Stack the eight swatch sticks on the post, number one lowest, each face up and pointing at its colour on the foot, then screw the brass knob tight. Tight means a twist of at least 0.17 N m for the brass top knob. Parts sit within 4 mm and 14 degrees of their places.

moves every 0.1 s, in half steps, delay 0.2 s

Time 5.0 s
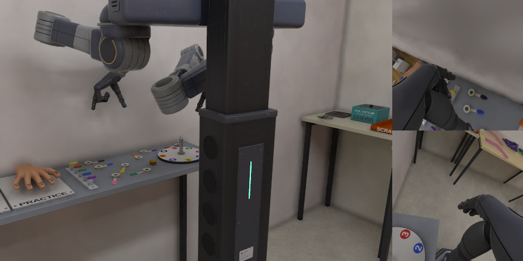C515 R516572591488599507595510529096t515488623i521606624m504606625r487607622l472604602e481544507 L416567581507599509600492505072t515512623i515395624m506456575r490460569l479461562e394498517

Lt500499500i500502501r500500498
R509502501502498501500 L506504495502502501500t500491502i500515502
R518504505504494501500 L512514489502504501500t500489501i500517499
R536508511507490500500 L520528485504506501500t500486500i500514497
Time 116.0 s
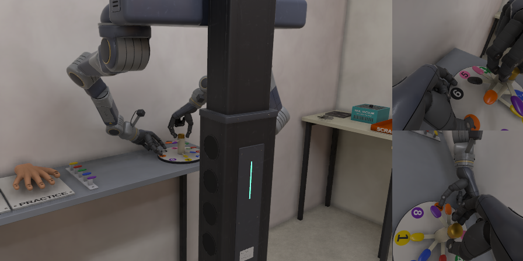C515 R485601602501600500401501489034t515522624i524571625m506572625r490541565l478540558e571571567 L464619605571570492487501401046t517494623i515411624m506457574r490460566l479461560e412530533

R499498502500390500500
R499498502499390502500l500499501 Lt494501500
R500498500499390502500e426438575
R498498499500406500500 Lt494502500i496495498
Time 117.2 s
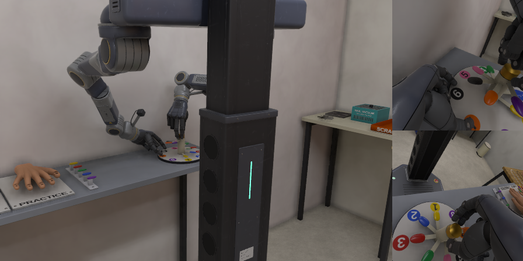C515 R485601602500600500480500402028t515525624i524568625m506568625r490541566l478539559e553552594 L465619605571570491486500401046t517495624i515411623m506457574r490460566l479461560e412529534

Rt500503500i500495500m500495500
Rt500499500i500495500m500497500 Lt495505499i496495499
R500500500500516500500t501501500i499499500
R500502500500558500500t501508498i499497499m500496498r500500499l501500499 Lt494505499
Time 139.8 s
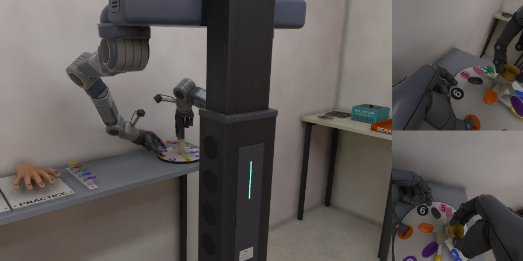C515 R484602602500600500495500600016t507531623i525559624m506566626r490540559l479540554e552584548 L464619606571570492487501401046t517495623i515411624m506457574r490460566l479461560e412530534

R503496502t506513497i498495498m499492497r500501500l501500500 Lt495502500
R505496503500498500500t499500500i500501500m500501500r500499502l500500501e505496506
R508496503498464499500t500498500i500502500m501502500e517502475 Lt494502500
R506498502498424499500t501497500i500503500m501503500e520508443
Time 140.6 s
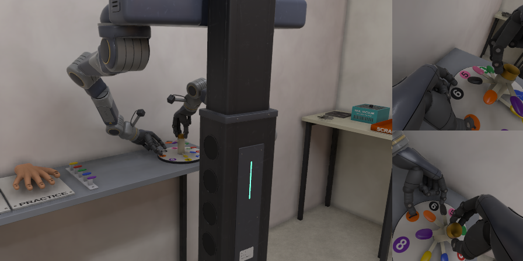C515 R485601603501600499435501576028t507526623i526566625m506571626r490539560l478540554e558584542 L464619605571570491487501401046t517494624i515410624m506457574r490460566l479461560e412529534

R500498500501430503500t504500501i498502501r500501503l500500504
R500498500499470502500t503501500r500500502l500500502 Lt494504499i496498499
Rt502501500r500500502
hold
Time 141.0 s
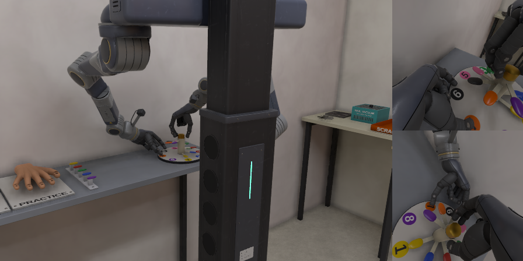C515 R485601603501600500406500533035t514522624i524572626m506572626r491540564l479539559e567579554 L465619606571570491487501401047t517495624i515411624m506457574r490460566l479461560e412529534

Rt501502501i500497500m500497500l500500501 Lt494504499
Rt500504501i500494500m500494500
R498502499t500504500 Lt495504500i496498500
Rt500506500i500494500m500494500
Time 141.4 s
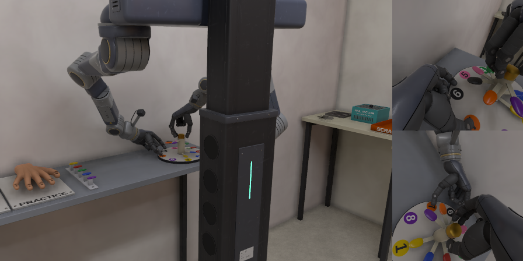C515 R485601603500600500406500533031t515524625i524569626m506569626r491540565l479539560e567579554 L465619606571570491487501401047t517496623i515411624m506457574r490460566l479461560e412529534

R499502497t500506500i500494500m500494500 Lt495503500
Rt500501500i500494500m500494500
R500500500500502500500t501506498i500496499m500497498
R500502500500536500500t503524491i498489495m499489494r500500498l500500498
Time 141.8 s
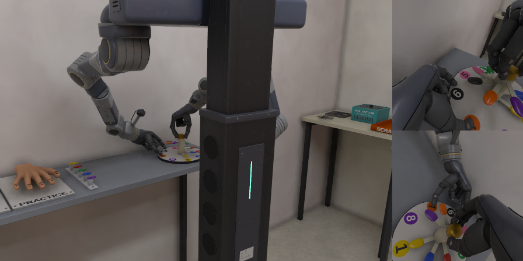C515 R485601603500600500406500533022t515527625i524564626m507564627r490540566l479539560e567579553 L465619606571570491487501401047t517495623i515411624m506457574r490460566l479461560e412529534

R499502497500578500500t505540482i497481492m499482490r500500497l501500497
R499500497500600500500t507545476i496478490m498478488 Lt495502500
R500498500500604500500i496480492m498476488r500500497l501501497e450518460
R503498502499604497500t515543477m498474487r499500497
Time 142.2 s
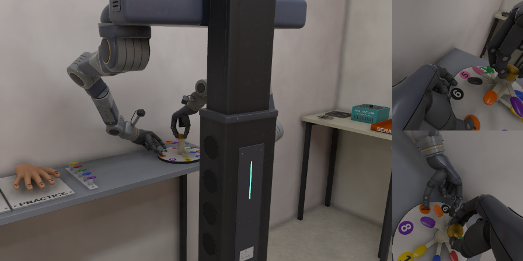C515 R484602602500600499431500573017t507530623i524559624m507565625r491540563l479539557e558584541 L465619606571570491487501401047t517495623i515411624m506457574r490460566l479461560e412529534

R505498503499602497500t521543478l500500498 Lt494503499
R507498505501574498500t525542478m496473486r500500497l500500498
R509498504501536496500t530541479m496474488l500500498
R512498504498512496500t533541478m497472486r500501497l500501498 Lt494503500
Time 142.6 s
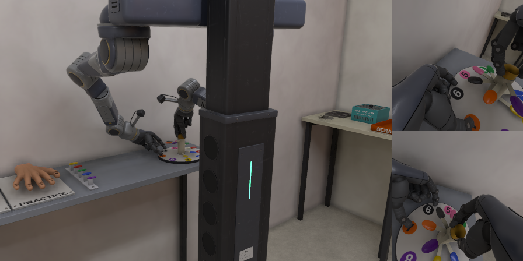C515 R483602602498600501490499600011t495534620i523555624m508565625r490540560l479540555e552584547 L464619605571570491487501401047t518495623i515411624m506457574r490460566l479461560e412530534

hold
Rt529539481i497488494m495474487l500500498
Rt516518496i499495498m498488496l501500500 Lt494502500
Rt500499500i501501500m501500500r500499501l500499501
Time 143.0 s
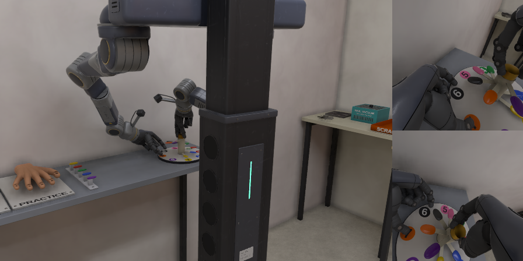C515 R483602602498600501494499600010t495535620i523554623m508566625r490541557l478541553e552584547 L465619605571570491487501401046t517495623i515411624m506457574r490460566l479461560e412530534

Rt500498500i500503500m501501500l500500501
Rt500497500i500504500m502502500
Rt501496500i500504500m501502499
Rt507489502i500512501m500507499r500500502l500500502 Lt494503499
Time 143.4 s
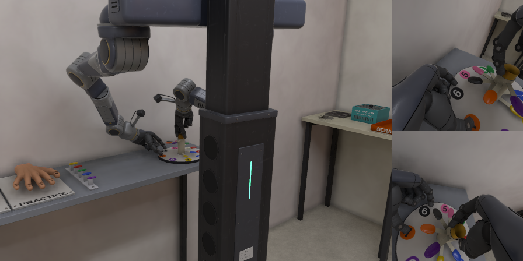C515 R483602602499600500495500600016t494533620i525557624m510570626r490540558l478540553e552584548 L465619605571570491487501401046t518494623i515410624m506457574r490460566l479461560e412529534

Rt513482503i501523501m500517499r500500504l501498503
Rt515485504i500525501m497514500r500499504l501498503 Li496499499
Rt512491502i498515500m497505500r500500502l501499503 Lt495503500
Rt508497501i498503500m497496500r500500502 Lt495502500
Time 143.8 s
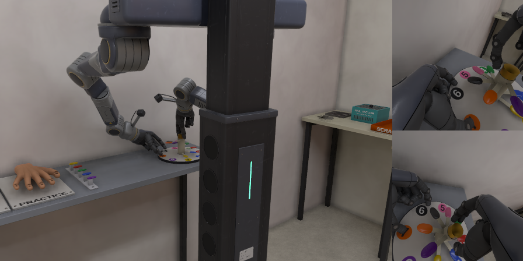C515 R485601602500600500496500600048t506517623i525578625m510583625r490540562l479539556e552584549 L465619606571570492487501401047t517495623i515411624m506457574r490460566l479461560e412530534

Ri499496500r500500502l500500502 Li496499500
Rt503499500r500500502 Lt495501500
R501500498500480500500r500500502l500500502
R501500498500450500500e516506460
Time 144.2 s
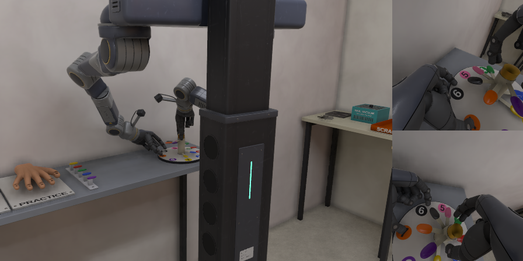C515 R485601603500600500496500600051t514514624i524580625m507580625r490539564l479539558e552584549 L465619606571570491487501401047t517495623i515411624m506457574r490460566l479461560e412530534

R500500500500436500500r500501501 Lt495501500
R500498500500432500500r500501501 Lt495501500
R500498500502432501500
R502500501502432501500e529492510 Lt495501500
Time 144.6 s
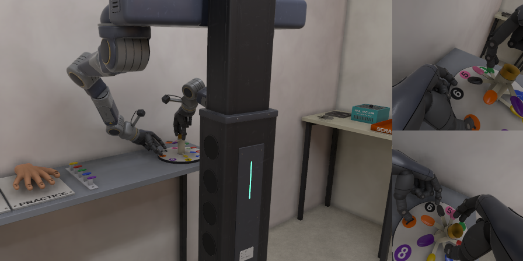C515 R485601602500600499449501586051t515514624i524579625m507579625r490540566l479539560e555585541 L465619605571570492487501401046t517495623i515410624m506457574r490460566l479461560e412530534

R500492500500452500500 L500510493
R502480501500480500500 L500498493t495501500
R500462500499498502500 L501474496498496506500t495501500i496500500
R504442501495510504500 L499444494500490507500t496501500
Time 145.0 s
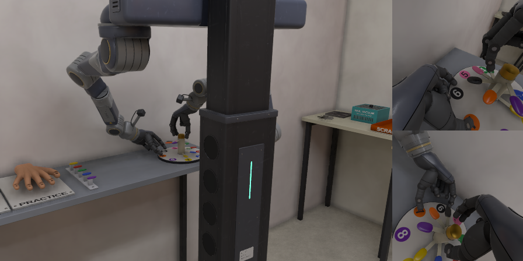C515 R485599603500600500427500568051t515514624i524579625m507579625r490540566l479539560e560583545 L465619605571570491487501401046t515494623i513409624m506457574r490460566l479461560e411528534

R512430504493518507500 L500418493500482510500t501501500i501501500
R519430511490522510500 L502410487500476517500t503501500i503501500
R530434520489526512500 L502408482499474519500
R540440527491530513500 L502410480499472519500
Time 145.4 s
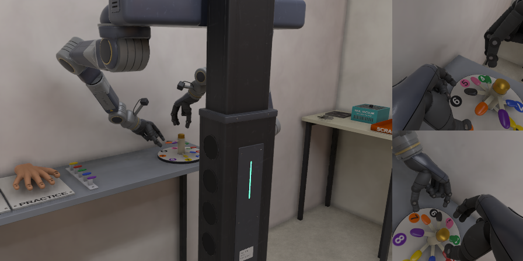C515 R487584605493600494437500578051t515514624i524579625m507579625r490540566l479539560e562580555 L464601604563577501502500400047t514496623i514410624m506457574r490460566l479461560e403513529

R546450532491530513500 L501412474498472518500
R551460535490528515500e518488512 L501414467496472519500
R554470537493528514500 L499420463495472518500
R556484539495528514500 L500428458495474518500
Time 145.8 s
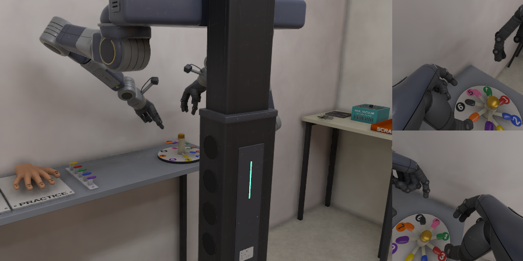C515 R497574612481598490456500590051t515514624i524579625m507579625r490540566l479539560e564577560 L464582599550586512524500403047t515496623i515411624m506457574r490460566l479461560e396500521

R544502531494522513500 L498454460494478515500
R526518518496516509500 L498484467495484511500
R510518507499510504500 L499500480497490505500
L498502492
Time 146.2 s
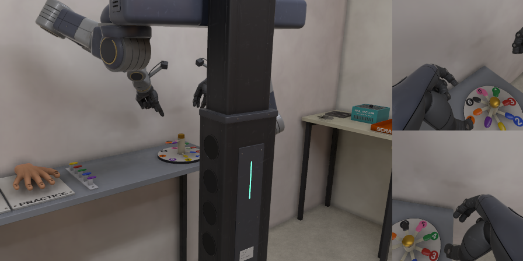C515 R505574618471595490469500595051t515514624i524579625m507579625r490540566l479539560e565579555 L463574592540590516537500407047t515496623i515411624m506457574r490460566l479461560e397490518

L499502497500500500500
R499498497500500500500
hold
hold
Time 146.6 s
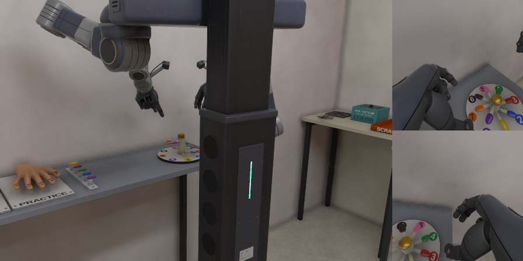C515 R505575618471595491471500596051t515514624i524579625m507579625r490540566l479539560e564580554 L463575591539591516539500408047t515496623i515411624m506457574r490460566l479461560e397490519

hold
hold
R501500498
hold
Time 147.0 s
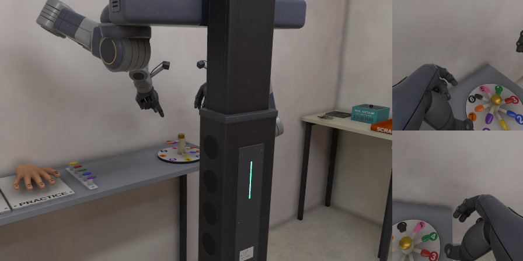C515 R505575618471595491471500596051t515514624i524579625m507579625r490540566l479539560e564580554 L463575591539591516539500408047t515496623i515411624m506457574r490460566l479461560e398490519

hold
hold
hold
hold
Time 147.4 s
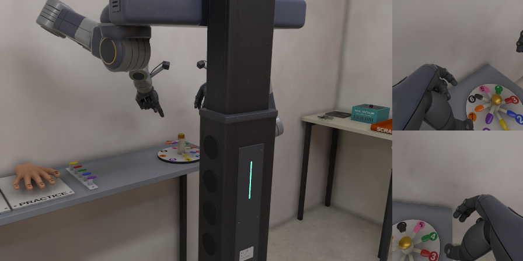C515 R505575618471595491471500596051t515514624i524579625m507579625r490540566l479539560e564580554 L463575591539591516539500408047t515496623i515411624m506457574r490460566l479461560e398490519

done
